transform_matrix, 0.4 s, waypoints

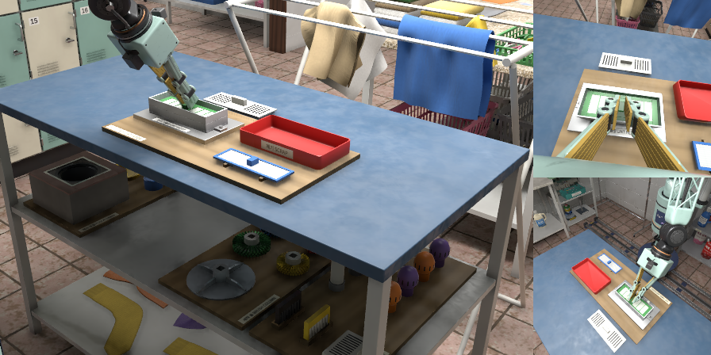R 872 360 83, 57 0 -82, 0 -100 0, 13. Camera -170 -772 645, 68 57 -45, 65 -76 0
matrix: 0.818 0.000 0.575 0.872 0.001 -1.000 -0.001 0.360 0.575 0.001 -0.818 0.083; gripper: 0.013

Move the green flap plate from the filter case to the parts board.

matrix: 0.819 -0.001 0.574 0.871 -0.001 -1.000 0.000 0.360 0.574 -0.001 -0.819 0.105; gripper: 0.000
